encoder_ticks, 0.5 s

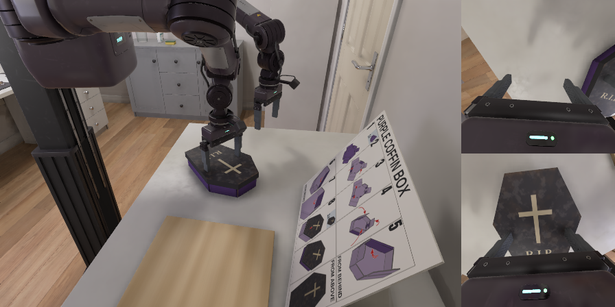R joints 92 20 -121 107 -60 -7 46, 379 -64 865, 0 0 -100, -77 -64 0, 110. L joints 95 21 -119 79 -65 10 -69, 537 120 906, -1 0 -100, -62 -78 0, 110. Torso joints 790. Base. Camera 388 -748 1320, 2 84 -54, 100 -3 -2
3100,2275,669,3270,1365,1970,2567,110,3132,2281,698,2945,1313,2162,1261,110,790,0,0,2048

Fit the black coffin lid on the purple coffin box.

3182,2359,694,3365,1319,2016,2567,110,3129,2281,697,2946,1316,2158,1262,110,794,0,0,2048
